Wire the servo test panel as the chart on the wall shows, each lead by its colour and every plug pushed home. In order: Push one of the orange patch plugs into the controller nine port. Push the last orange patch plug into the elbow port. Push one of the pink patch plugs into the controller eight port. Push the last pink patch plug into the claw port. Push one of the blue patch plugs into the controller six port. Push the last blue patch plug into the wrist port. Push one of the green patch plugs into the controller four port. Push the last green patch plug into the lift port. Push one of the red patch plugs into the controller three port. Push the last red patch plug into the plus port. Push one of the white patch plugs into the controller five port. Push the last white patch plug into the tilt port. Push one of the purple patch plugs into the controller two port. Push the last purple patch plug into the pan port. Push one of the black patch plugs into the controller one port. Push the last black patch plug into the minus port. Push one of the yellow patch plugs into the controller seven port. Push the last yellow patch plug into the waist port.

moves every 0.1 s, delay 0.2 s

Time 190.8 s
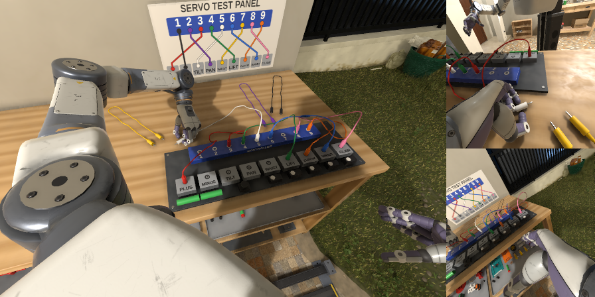C551 R587606281423553535549515586096t515488623i521606624m504606625r487607622l472604602e616586160 L458634367465588468432499573010t518471606i518435607m506456574r490460566l479461560e419560343 E540550

hold
hold
Lt499495500i500504501
hold
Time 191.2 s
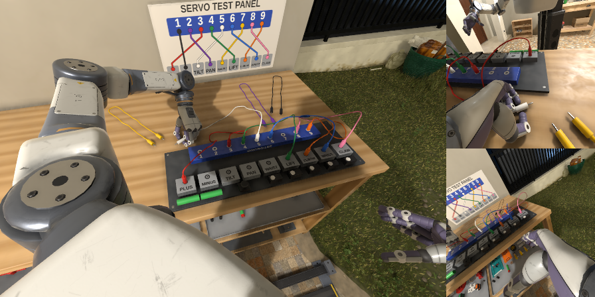C551 R587606281423553535549515586096t515488623i521606624m504606625r487607622l472604602e616586160 L458634367466588469432499573010t519471606i518436607m506456574r490460566l479461560e418560343 E540550

Li500504501
L499504501t499497500i500504501
Li500504501
Lt499502501i500502501
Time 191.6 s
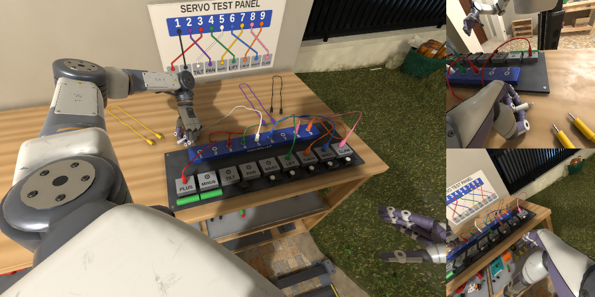C551 R587606281423553535549515586096t515488623i521606624m504606625r487607622l472604602e616586160 L459634367466588468432500573004t519467606i518440607m506456574r490460566l479461560e418560343 E540550

Lt500498498i501503498m500500499r500500499l500500499
Lt500492496i501508496m500500497r500500497l500500497
Lt501488494i502511494
Lm500500497r500500497l501500497
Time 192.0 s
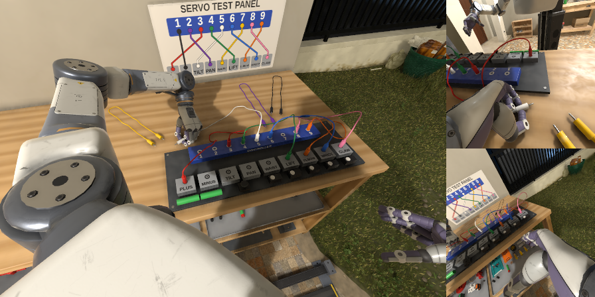C551 R587606281423553535549515586096t515488623i521606624m504606625r487607622l472604602e616586160 L459634367466588468432500573002t519466605i519442606m507456573r490460566l479461559e418560343 E540550

L499500500t500488494i502511495m500500497r500500497l501499498
L499496500m500500497l501499498
L499488500m500500497r500500497l500500498
L500479500500500499500t501492496i502508496m500500497l500500498
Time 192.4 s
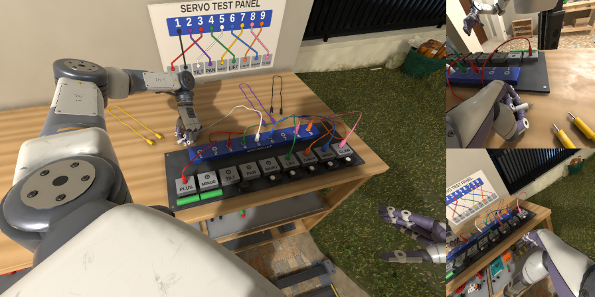C551 R587606281423553535549515586096t515488623i521606624m504606625r487607622l472604602e616586160 L459633366466588468432499573000t518465605i519443607m507456569r490460561l479460555e418559343 E540550

L503470498501500498500t500496498i501504498m500500497r500499497l500500498
L507462493503501496500m500500497r500499497l500499498
L511458489504502494500m500500497l500499498
L515459485504502494500m500499498r500499498
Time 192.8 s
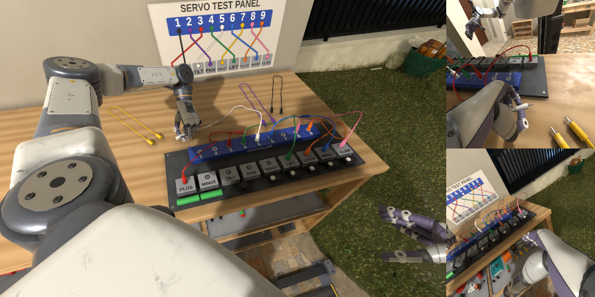C551 R587606281423553535549515586096t515488623i521606624m504606625r487607622l472604602e616586160 L460624366467589469432500573001t518465605i519443607m507456565r490460559l479460553e414556340 E540550

L517464484503501494500t501494497i501506497l500499499
L516471485502501495500t501492497i501508497r500498499
L511481490501500496500t501491496i501509496
L505491495t501495498i501505498m500499499
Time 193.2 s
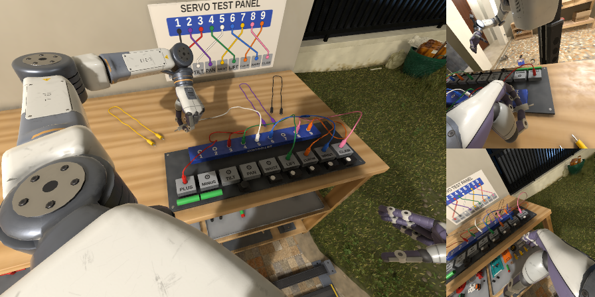C551 R587606281423553535549515586096t515488623i521606624m504606625r487607622l472604602e616586160 L467607360475594476434501575001t518465605i519443607m507455563r490458556l478458551e408553337 E540550

L501498499500500500500
hold
hold
hold
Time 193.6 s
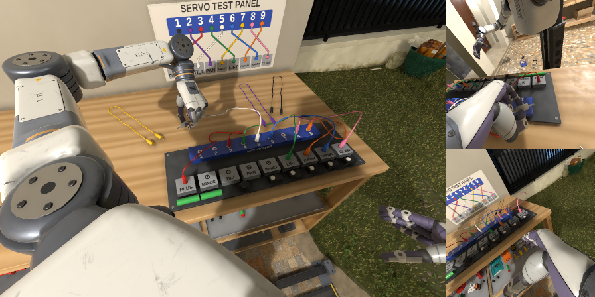C551 R587606281423553535549515586096t515488623i521606624m504606625r487607622l472604602e616586160 L468604358476594477434502575002t518465606i519443607m507454562r490457556l478458551e408553336 E540550

L506495494504501493500
L513490488508503485500
L519487481512504480500t501494497m500501501
L523488478513504477500t501493496i501507496
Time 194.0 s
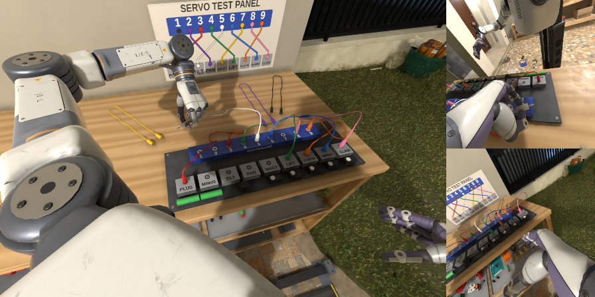C551 R587606281423553535549515586096t515488623i521606624m504606625r487607622l472604602e616586160 L471603356485597483436504576002t518465606i519443607m507454562r490457556l478458551e405553333 E540550

L524491477513504476500t501491496
L524494477514504476500t501490495i501509494
L525496476514504476500t501489494i501510494
L525497476514504475500t501488493i502511493e482505478
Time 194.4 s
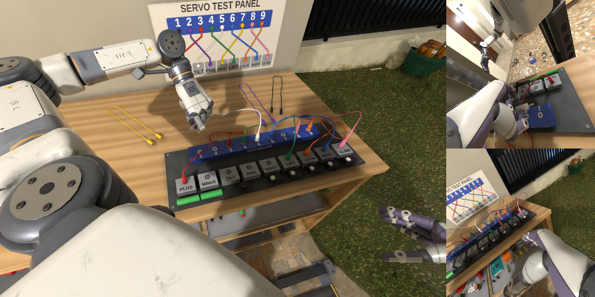C551 R587606281423553535549515586096t515488623i521606624m504606625r487607622l472604602e616586160 L481599349513599500441507581001t519465606i519443607m507455563r490457556l478458551e396553325 E540550

Re500503500 L525500476514505475500e483507478
L525503476514505475500t502486493i503513493e485506479
L525506477514504475500e488503481
L523512477513504476500e491503485
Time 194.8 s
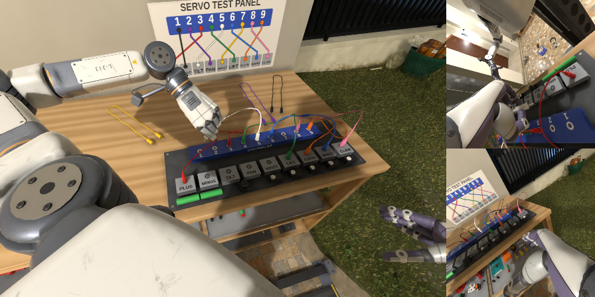C551 R587605281423553535549515586096t515488623i521606624m504606625r487607622l472604602e616585160 L493597340546587519450508586001t519465605i519443607m507455563r490457556l478458551e389554316 E540550

L519517481513505477500e494504489
L515523485512504479500e496505493
L510527491509502484500
L505530495506501490500
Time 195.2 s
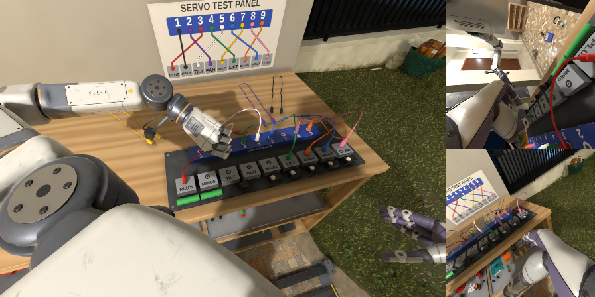C551 R587606281423553535549515586096t515488623i521606624m504606625r487607622l472604602e616586160 L503602332572562530458506591000t519465606i518443608m507455563r490457556l478458551e386556312 E540550

L502527498
L500522499501501499500t500491496i502510495
L500514499t500495498i501506497m500499499
L500508500
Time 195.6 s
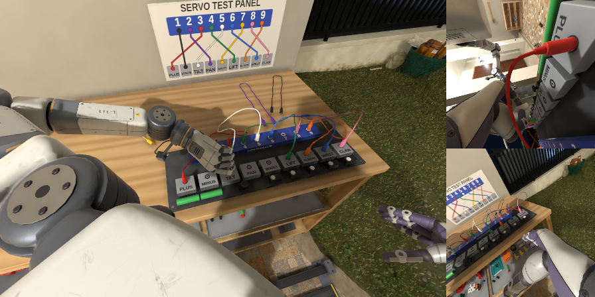C551 R587606281423553535549515586096t515488623i521606624m504606625r487607622l472604602e616586160 L506614330580550533460504592000t519465606i518443608m507455563r490457556l478458551e388556314 E540550

L500503500
hold
hold
L500500500
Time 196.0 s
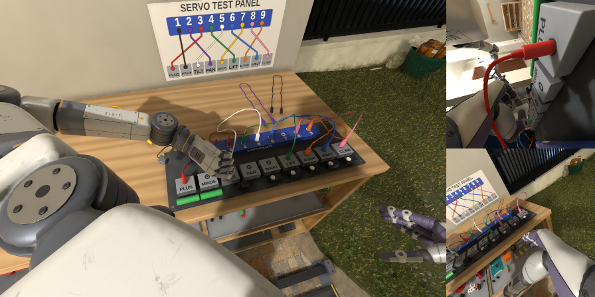C551 R587606281423553535549515586096t515488623i521606624m504606625r487607622l472604602e616586160 L506616330580550533460504592002t519465606i518443608m507454562r490457556l478458551e389556315 E540550

L500501500501500500500
L499503499504500501500
L499504499504500501500
L499504499502500501500
L499505500
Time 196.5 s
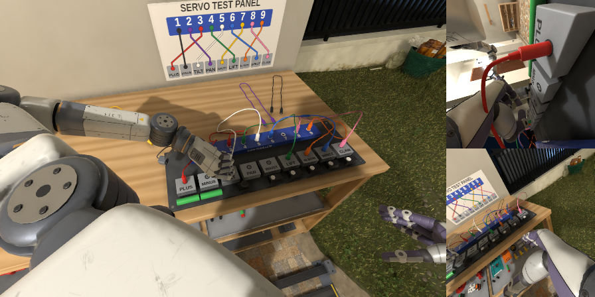C551 R587606281423553535549515586096t515488623i521606624m504606625r487607622l472604602e616586160 L506617330580550535460500592002t519465606i518443608m507454562r490457556l478458551e389556315 E540550

L499506500
L499506500e501498503
Lt501493497i502507496m500501501e502498503
Lt502492496i502508495
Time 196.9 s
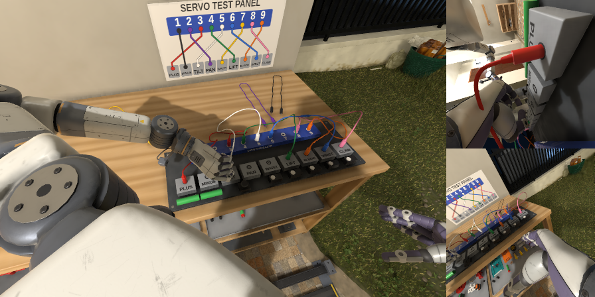C551 R587606281423553535549515586096t515488623i521606624m504606625r487607622l472604602e616586160 L505619330579550535460499592002t518465606i518443608m507454562r490457556l478458551e389556316 E540550

Lt502490496i502510494
Lt501489495i501511493
Lt501488494i502512492
Lt502487493i503513491
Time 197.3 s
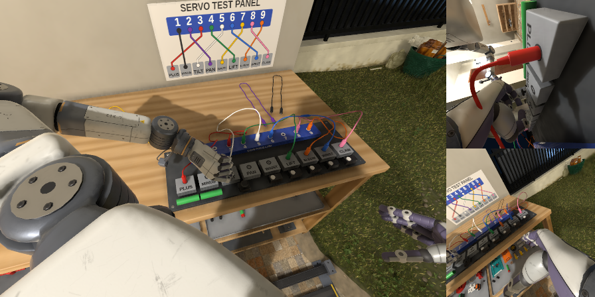C551 R587606281423553535549515586096t515488623i521606624m504606625r487607622l472604602e616586160 L505619330579550535460500592001t518465606i518443608m507455563r490457556l478458551e389556316 E540550

Lt501490495i502511493
L500503501t501492497i502508495
L499505501i502509495
L499506502t501491496i502510494
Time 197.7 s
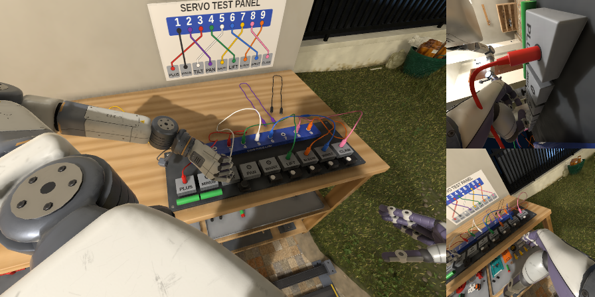C551 R587606281423553535549515586096t515488623i521606624m504606625r487607622l472604602e616586160 L505619330579550535460500592001t518465606i518443608m507455563r490457556l478458551e389556317 E540550

L499507502t502489495i502512493
L499508502t503487494i503513492
L499508503t504485492i504515490
L499509503t505484492i504516489
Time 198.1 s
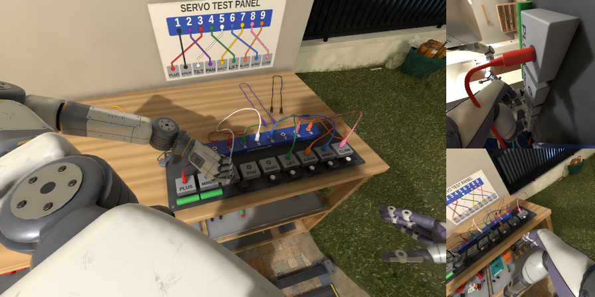C551 R587606281423553535549515586096t515488623i521606624m504606625r487607622l472604602e616586160 L505621330580550534461500592001t516465606i518443608m507455563r490457556l478458551e390556318 E540550

L499508502t505483491i504517488
L499506502
hold
Lt503483490i504517489
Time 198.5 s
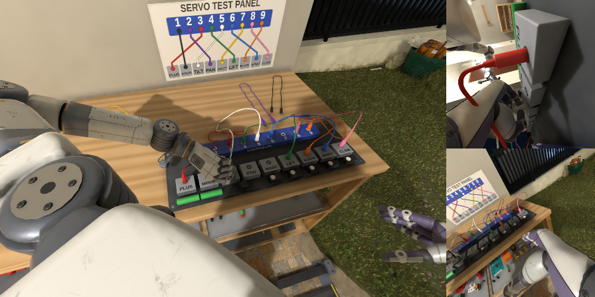C551 R587606281423553535549515586096t515488623i521606624m504606625r487607622l472604602e616586161 L505622330580550534460500592000t516464605i518443608m507455563r490457556l478458551e390556319 E540550

L499505502
L499502501
L500499501
L500499501
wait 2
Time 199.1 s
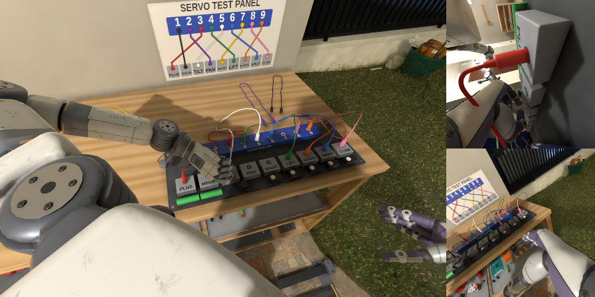C551 R587606281423553535549515586096t515488623i521606624m504606625r487607622l472604602e616586160 L505621330579550534460500592000t516464605i518443608m507455563r490457556l478458551e390556318 E540550

Lt503486492i503515491
Lt501493497i501507496
Lt500501500i500499500
Lt500503500i500498500
Lt500505500i500496500
Lt500507502i499493500m500501504r500502502l500501501
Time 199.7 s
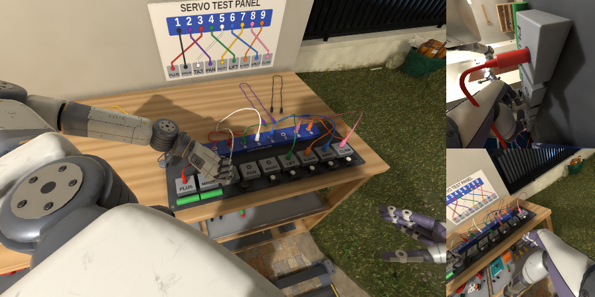C551 R587605281423553535549515586096t515488623i521606624m504606625r487607622l472604602e616586160 L505621330579550535460500592002t516465606i518441608m507455563r490457556l478458551e390556318 E540550

Lt501504501i499493500m500500506r500502506l500500503
Li499497499m500500506r500500505l500501504
Lm500500506r500501503l501503504
L497498498i500501500m500501505r500500502l501502505
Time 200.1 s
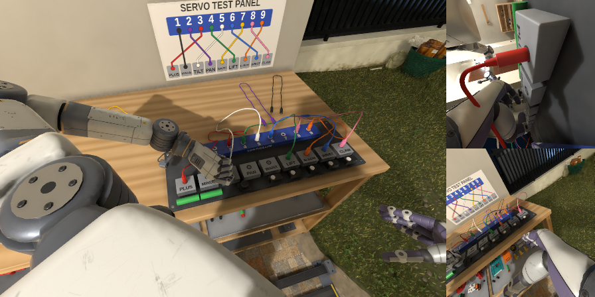C551 R587606281423553535549515586096t515488623i521606624m504606625r487607622l472604602e616586160 L505621330579550535460499592011t517471607i517434608m507456568r490459560l478459553e390556318 E540550

L492496497r500500502e493496492
L492488497m500500502r500500502
L496479498499499501500r500500502l500500502
L501470500495495503500r500500502l500500501
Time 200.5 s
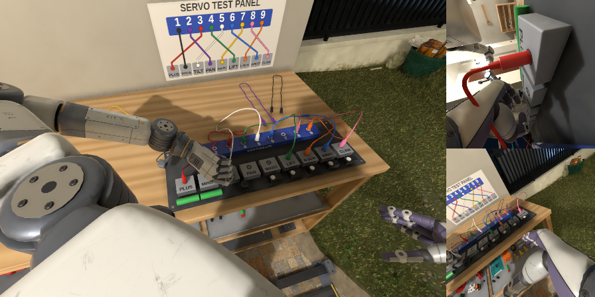C551 R587606281423553535549515586096t515488623i521606624m504606625r487607622l472604602e616586160 L503620329579550535460500592011t517471606i517435608m507457573r490459563l479461558e388555314 E540550

L503464504489489505500
L505461512484484507500r500500502
L508461522482482508500
L513470533481481509500
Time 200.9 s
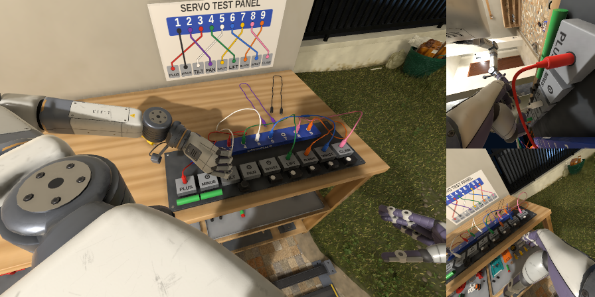C551 R587606281423553535549515586096t515488623i521606624m504606625r487607622l472604602e616586160 L503608330573558537451507587011t517471606i517435608m507456574r490459565l479461560e385552310 E540550

L516481542480481509500
L517491547480480509500
L517497548480480509500
L517500548480480509500
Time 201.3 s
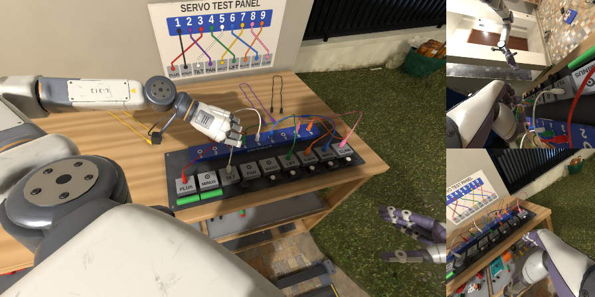C551 R587606281423553535549515586096t515488623i521606624m504606625r487607622l472604602e616586160 L507597345554576535428520566011t517471606i517435608m507456574r490459566l479461560e392551320 E540550

L517500548481480509500
L517500548481480509500
L517500548481481509500e534503529
L517500549481481509500
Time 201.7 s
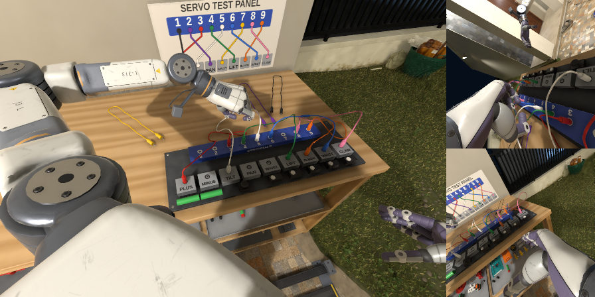C551 R587606281423553535549515586096t515488623i521606624m504606625r487607622l472604602e616586160 L514598368533592521409525532011t517471606i517435608m507456574r490459566l479461560e404555333 E540550

L517500549481481510500
L517503548481480510500
L516505547482480510500
L514512543482481509500
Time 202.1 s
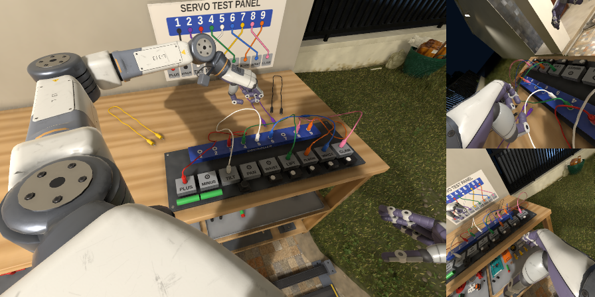C551 R587606281423553535549515586096t515488623i521606624m504606625r487607622l472604602e616586160 L520598385519598503402519504011t517471606i517435608m507456574r490459566l479461560e421556345 E540550

L512519536483483508500
L508525524487487507500
L503526511493492505500
L500518503497496502500
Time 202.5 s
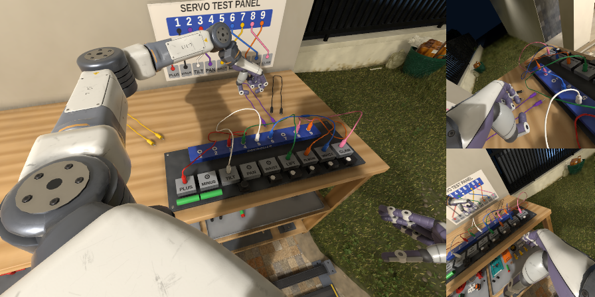C551 R587606281423553535549515586096t515488623i521606624m504606625r487607622l472604602e616586160 L525605402508597479404502473011t517471606i517435608m507456574r490459566l479461560e439557351 E540550

L499507500
hold
hold
L505506489496502499500
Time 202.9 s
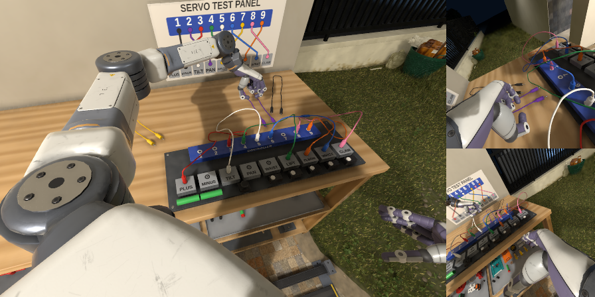C551 R587606281423553535549515586096t515488623i521606624m504606625r487607622l472604602e616586160 L525609402507597476405500470011t517471606i517435608m507456574r490459566l479461560e440559352 E540550

L511513478492504498500
L518527475488506498500
L522537480486507497500
L522542489488506497500
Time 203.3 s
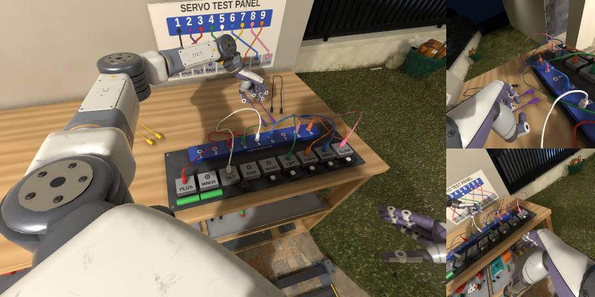C551 R587606281423553535549515586096t515488623i521606624m504606625r487607622l472604602e616586160 L528613396508595469404500473011t517471606i517435608m507456574r490459566l479461560e443562352 E540550

L519538498492504498500
L512527502496502499500
L507518501
L503511501
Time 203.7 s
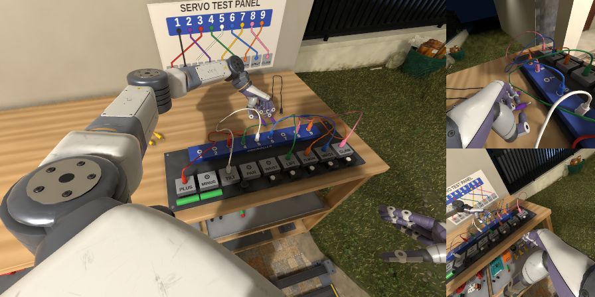C551 R587606281423553535549515586096t515488623i521606624m504606625r487607622l472604602e616586160 L537630392508588454402500481011t517471606i517435608m507456574r490459566l479461560e457572352 E540550

L502509500
L504507501
L505505501
hold
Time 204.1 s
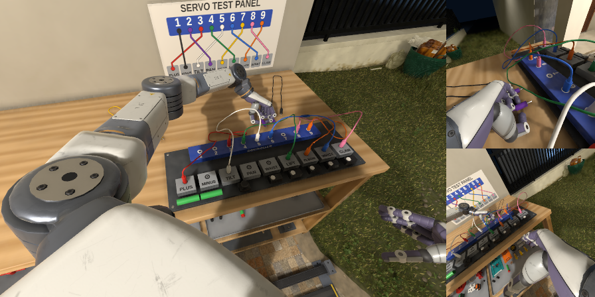C551 R587606281423553535549515586096t515488623i521606624m504606625r487607622l472604602e616586160 L538633393509588454402500481011t518471606i518435608m507456574r490459566l479461560e461574352 E540550

L502505500
hold
hold
Lt498499500
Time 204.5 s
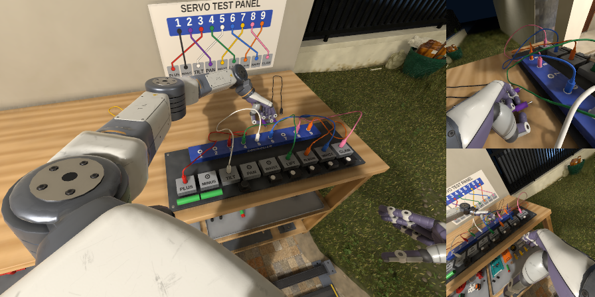C551 R588606281423553535549515586096t515488623i521606624m504606625r487607622l472604602e616586160 L539633393509588454402500481010t519471606i518436607m507456574r490459566l479461560e462574352 E540550

Lt499495500i500504501
hold
Li500504501
Lt499497501i500504501
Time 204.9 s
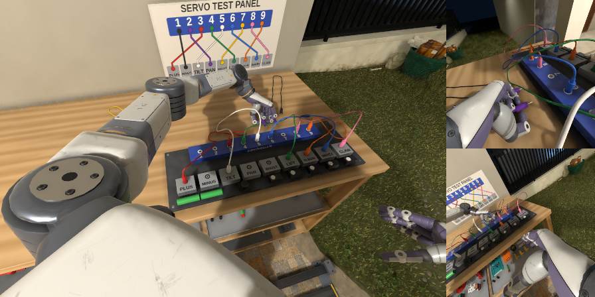C551 R587606281423553535549515586096t515488623i521606624m504606625r487607622l472604602e616586160 L539633393509589454402500481006t518468606i518439607m507456574r490459566l479461560e462574352 E540550

Li500504501
Lt499501500i500500501
Lt500498498i501504498m500500499r500500499l500500499
Lt501492495i502509495m500500497r500500497l501500497
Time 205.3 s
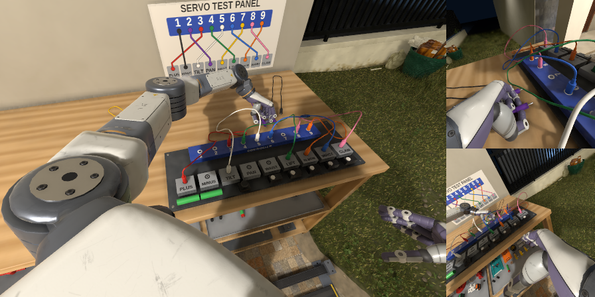C551 R587606281423553535549515586096t515488623i521606624m504606625r487607622l472604602e616586160 L540633393509588454402500481003t518466606i518441608m507456574r490459566l479461560e462574352 E540550

Lt501488494i502512493
Lm500500497r500500497
L499501500t501487495i502512495m500500497r499500497l500500498
L499497500m500500497l500500498
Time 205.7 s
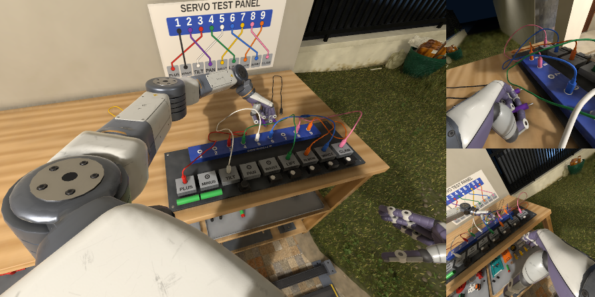C551 R587606281423553535549515586096t515488623i521606624m504606625r487607622l472604602e616586160 L540634393509588454402500481001t518465605i519443606m507456570r491459563l479461557e462574352 E540550

L499491502501501500500t501488494i502512494m500500497r500500497l500499498
L499484505502502499500t501489494i500511493m500500497l501499498
L498479506505504496500t501493496i498507496m500500497r500499497l500499498
L498478505511508493500t502495497i498505497m500500497l500499498
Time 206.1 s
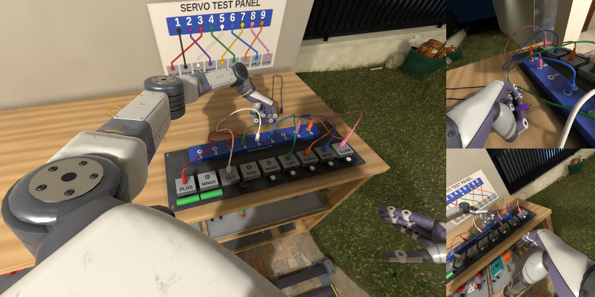C551 R587606281423553535549515586096t515488623i521606624m504606625r487607622l472604602e616586160 L539630394509589455402501483000t517465606i522444608m507456567r490459560l479460554e461572352 E540550

L499477503515512490500i501504498m500500497r500499497l500500498
L499476500518515488500m500499498l500499498
L498475497519516487500r500499498
L495475493519515487500
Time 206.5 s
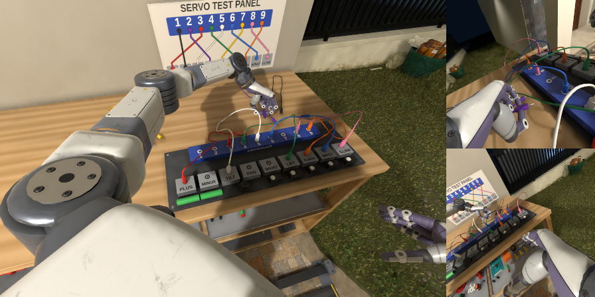C551 R587606281423553535549515586096t515488623i521606624m504606625r487607622l472604602e616586160 L539621396515595472401515500001t518465606i519443608m507456563r490458557l479459552e455569352 E540550

L492477490518515487500r499499499
L489479488519516487500t501493497i501506497e469496496
L488482486519516487500t501492496i501508496e468496494
L487484484518515487500t501493497i501506497r500499500
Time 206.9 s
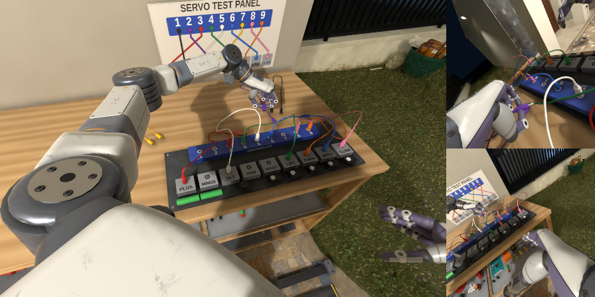C551 R587606281423553535549515586096t515488623i521606624m504606625r487607622l472604602e616586160 L536611393528596495408529528002t518465606i519443608m507455563r490458556l478458551e442567351 E540550

L487486485517514488500t501495498
L489488487515512490500i501505498
L492492491510509493500
hold
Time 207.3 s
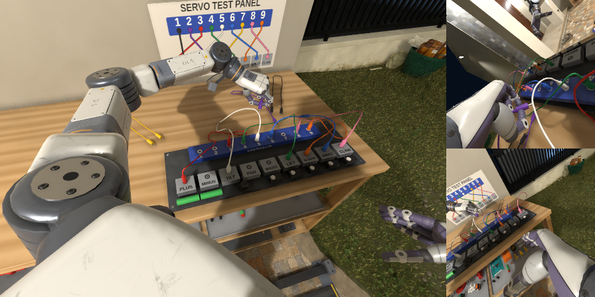C551 R587606281423553535549515586096t515488623i521606624m504606625r487607622l472604602e616586160 L532604387544589512422532553002t518466606i519443608m507455563r490457556l478458551e430567347 E540550

L499500499
L501500500500500500500
hold
L500500500
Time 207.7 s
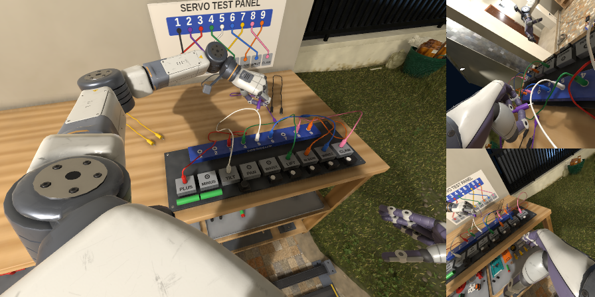C551 R587606281423553535549515586096t515488623i521606624m504606625r487607622l472604602e616586160 L531603386547587514425532558002t518466606i519443608m507455563r490457556l478458551e428567347 E540550

L494497495502502498500
L485491488507506495500
L474486479512510492500
L465486472516513490500
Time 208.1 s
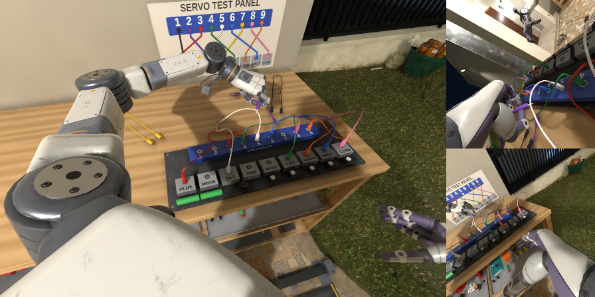C551 R587606281423553535549515586096t515488623i521606624m504606625r487607622l472604602e616586160 L527601383552584517430531564002t518466606i519443608m507455563r490457556l478458551e424566345 E540550

L460490467518515488500t501494497i501506496
L457495465519515487500t501493497i501507496
L457499465519516487500t501491496i502508495
L456502465519516487500t501490495i502509495
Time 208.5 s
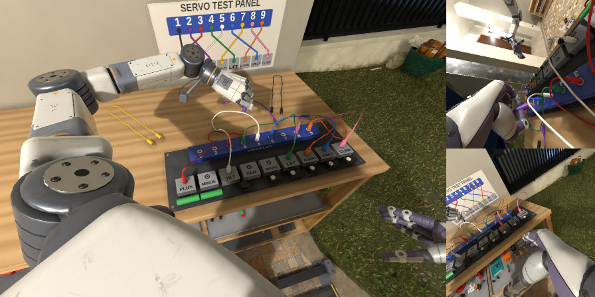C551 R587606281423553535549515586096t515488623i521606624m504606625r487607622l472604602e616586160 L514597371567570524447523581002t519466606i519443607m507455563r490457556l478458551e406561334 E540550

L460509467518516488500t501488494i502511494
L464520471518515488500t502487494i502512493
L473529479514512490500
L483534488509508494500t501488495i502511494
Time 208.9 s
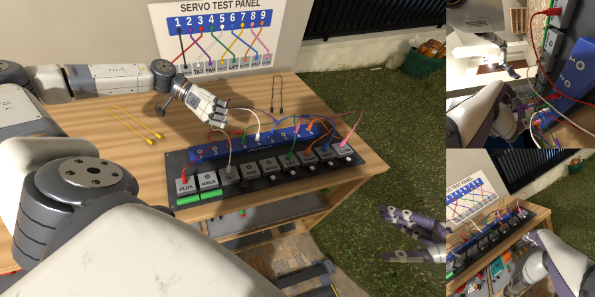C551 R587606281423553535549515586096t515488623i521606624m504606625r487607622l472604602e616586160 L498600357583550525469505595001t519465606i519443607m507455563r490457556l478458551e393549321 E540550

L492533495505505497500t501487494i502512493
L497527498t501491496i502509495
L500518499t501495498i500507497
L500510500t500494497
